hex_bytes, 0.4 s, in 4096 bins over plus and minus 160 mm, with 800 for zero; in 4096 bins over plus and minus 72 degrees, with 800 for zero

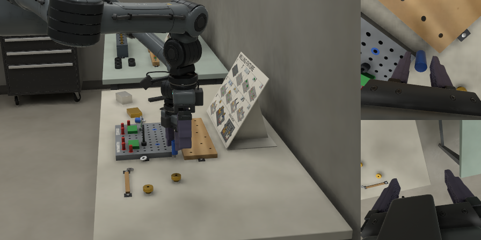R 0 486 1179, 0 100 0, 4 0 -100, 94. L -35 743 1713, 0 100 0, 60 0 -80, 40. Base. Camera 793, -1 35 93, 100 2 0

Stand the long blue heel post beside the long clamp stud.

800800800800800800000800800800800800800FED800800800
